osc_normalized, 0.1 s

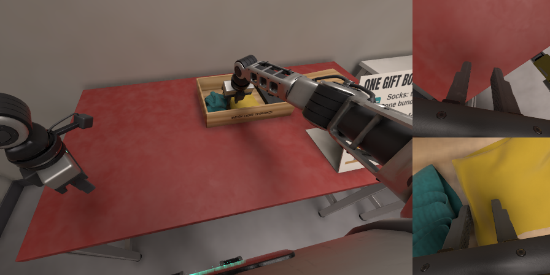R 657 -246 31, 35 0 -94, 0 -100 0, 28. L 329 230 138, 0 0 -100, -81 -59 0, 28. Base. Head -12 52. Camera 113 -16 515, 60 -13 -79, -21 -98 0

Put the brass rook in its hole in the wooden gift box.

[-0.002, 0.008, 0.044, -0.001, 0.000, -0.015, 0.48, 0.000, 0.000, 0.000, 0.000, 0.000, 0.000, 0.49, 0.000, 0.000, 0.000, 0.000, 0.000]
